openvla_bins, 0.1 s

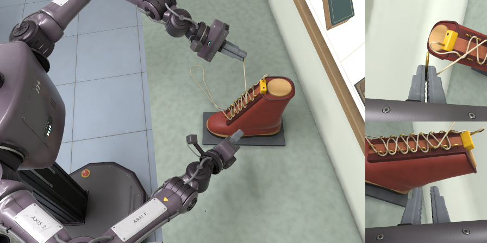R 167 42 1005, 61 -51 60, 42 -44 -80, 12. L 175 -197 979, 90 40 19, -42 63 66, 3. Base. Camera 1103, -8 -51 -86

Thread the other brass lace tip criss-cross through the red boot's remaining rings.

128 120 128 128 128 128 28 131 126 146 138 126 124 0 128 128 128
